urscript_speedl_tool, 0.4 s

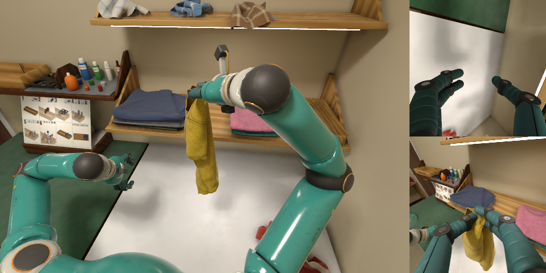R -10 220 485, -42 38 82, 89 1 45, 0, tips 0 -7 145, 12 2 147, -12 9 145. L -279 560 528, 9 77 63, 11 -64 77, 51, tips 0 35 146, 12 -33 146, -12 -33 147. Base. Camera 1601, -1 60 80, 100 1 0

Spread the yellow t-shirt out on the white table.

speedl(in_tool([0.000, 0.000, 0.000, 0.00, 0.00, 0.00]), a=5) # right
rq_move(255) # right
set_thumb([0.000, 0.000, 0.000]) # right
set_index([0.000, 0.000, 0.000]) # right
set_middle([0.000, 0.000, 0.000]) # right
speedl(in_tool([0.000, 0.000, 0.000, 0.00, 0.00, 0.00]), a=5) # left
rq_move(153) # left
set_thumb([0.000, 0.000, 0.000]) # left
set_index([0.000, 0.000, 0.000]) # left
set_middle([0.000, 0.000, 0.000]) # left
set_base([0.000, 0.000, 0.000])
